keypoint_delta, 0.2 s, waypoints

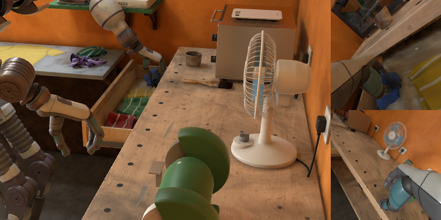R -227 611 1092, 8 100 2, 96 -9 25, 43, tips 21 26 153, 30 90 155, 6 90 155. L -49 868 2319, 8 99 14, -99 10 -9, 17, tips 22 -40 152, 30 -78 154, 6 -78 154. Base. Camera 1614, 0 42 91, 100 -1 0

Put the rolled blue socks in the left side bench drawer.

R500500500496501499505500501t500500500i500500500m500499500 L505507501509500499500500498t500498499i500502500m500501500 B500500500
